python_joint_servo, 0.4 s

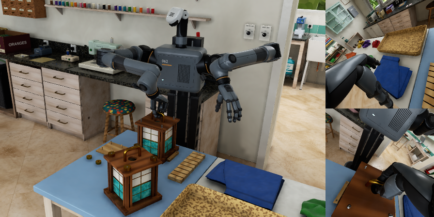R joints 87 44 -75 101 129 -85 -83, 435 3 212, 3 -5 -100, -91 41 -5, 0, tips 17 42 122, 24 56 125, 6 52 122, -14 43 56. L joints 48 110 -37 127 -104 82 -96, 451 336 281, 0 -1 -100, -71 -70 1, 96, tips 17 13 122, 29 -106 123, 6 -107 125, -18 -107 121. Torso joints 667. Base. Camera 1789 485 824, -88 -30 -37, -33 94 3
right.servo_j([1.527, 0.774, -1.306, 1.767, 2.258, -1.479, -1.450])
right.gripper.move(0.000)
right.move_thumb(0.017, 0.042, 0.122)
right.move_index(0.024, 0.056, 0.125)
right.move_middle(0.006, 0.052, 0.122)
right.move_ring(-0.014, 0.043, 0.056)
left.servo_j([0.831, 1.928, -0.647, 2.214, -1.817, 1.422, -1.674])
left.gripper.move(0.096)
left.move_thumb(0.017, 0.013, 0.122)
left.move_index(0.029, -0.106, 0.123)
left.move_middle(0.006, -0.107, 0.125)
left.move_ring(-0.018, -0.107, 0.121)
torso.move(0.667)
base.move(0.000, 0.000, 0.000)

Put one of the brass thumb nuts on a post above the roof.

right.servo_j([1.526, 0.777, -1.305, 1.768, 2.259, -1.481, -1.451])
right.gripper.move(0.030)
right.move_thumb(0.017, 0.024, 0.124)
right.move_index(0.025, 0.070, 0.125)
right.move_middle(0.006, 0.070, 0.124)
right.move_ring(-0.013, 0.040, 0.065)
